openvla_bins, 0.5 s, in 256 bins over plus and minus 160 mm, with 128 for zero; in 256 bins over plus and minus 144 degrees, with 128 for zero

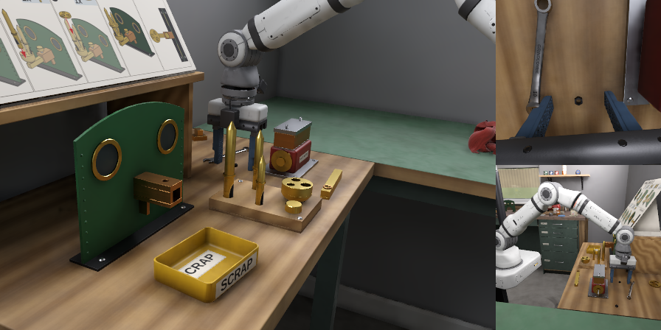R -26 -9 934, -6 94 33, 91 19 -37, 66. Camera 1132, 6 -94 -33

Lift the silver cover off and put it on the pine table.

145 64 108 135 129 125 153
